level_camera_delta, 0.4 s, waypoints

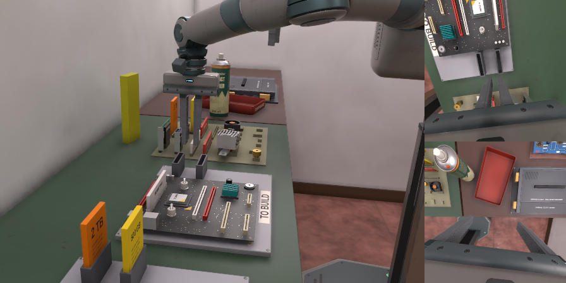R 247 140 1633, 0 100 0, 27 0 96, 128. L -44 329 962, 0 100 0, -99 0 15, 17. Base. Camera 411, 1 33 95, 100 -3 0

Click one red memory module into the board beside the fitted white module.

R500500501500500500500 L541512645500500499502 B500500500
